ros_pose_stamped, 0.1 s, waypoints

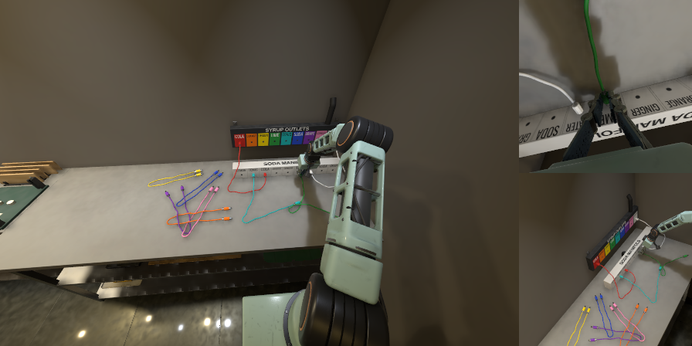R 715 -165 49, 39 0 -92, 0 100 0, 14. Base. Head -4 44. Camera 1 129 757, 72 -5 -69, -7 -100 0
pose: {position: {x: 0.7145, y: -0.1654, z: 0.0486}, orientation: {x: -0.002, y: 0.980, z: 0.000, w: 0.198}}
gripper: {position: 0.0143}
base: {forward: 0.0000, left: 0.0000, turn_left: 0.000}
head: {pan: -0.069, tilt: 0.767}

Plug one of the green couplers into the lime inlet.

pose: {position: {x: 0.7241, y: -0.1651, z: 0.0511}, orientation: {x: -0.001, y: 0.979, z: 0.000, w: 0.204}}
gripper: {position: 0.0074}
base: {forward: -0.0002, left: -0.0002, turn_left: 0.000}
head: {pan: -0.066, tilt: 0.769}
